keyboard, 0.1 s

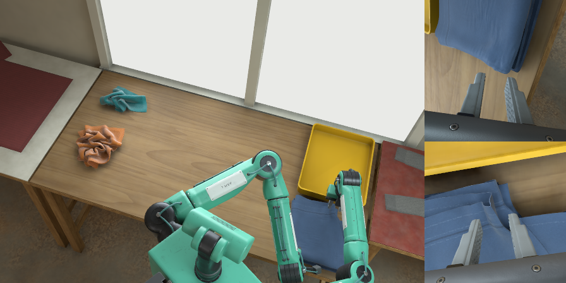R 564 1686 909, -1 100 -1, 95 1 -30, 33. L 350 1649 687, 20 74 64, -23 67 -70, 25. Base. Camera 1780, 3 81 59, 100 -3 0

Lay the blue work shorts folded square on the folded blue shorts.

R> f2
